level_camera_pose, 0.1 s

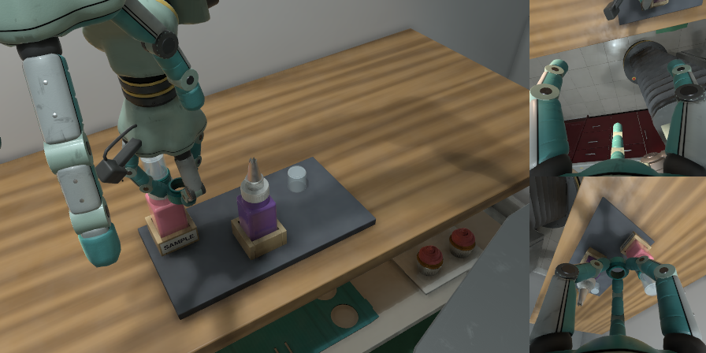R -129 400 432, -1 100 10, -58 -9 81, 28, tips 0 -22 146, 19 11 146, -19 11 146. L -120 185 238, 0 100 0, 67 0 74, 142, tips 0 82 147, 71 -41 147, -71 -41 147. Base. Camera 562, -4 67 74, 100 5 0
R468600358499600510442491581028t500500500i500500500m500500500 L470546309500600500567500574142t500500500i500500500m500500500 B500500500

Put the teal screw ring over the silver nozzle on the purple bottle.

R480589362495600509417491555013t500520490i475485485m525486484 L470546310500600500567500574142
